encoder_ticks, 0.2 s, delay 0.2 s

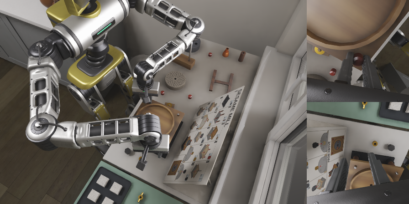R joints 90 41 -88 85 -90 92 -81, 510 -219 232, 0 0 -100, -82 -57 0, 38. L joints 73 16 -96 114 70 -87 40, 299 -2 110, 0 0 -100, -86 -51 0, 18. Torso joints 464. Base. Camera 716 -427 1033, -36 40 -85, 78 62 -3
3074,2516,1049,3012,1024,3095,1127,38,2874,2230,957,3346,2846,1056,2502,18,464,0,0,2048

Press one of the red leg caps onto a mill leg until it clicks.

3074,2516,1049,3012,1024,3095,1127,38,2872,2229,956,3345,2844,1057,2502,33,464,0,0,2048
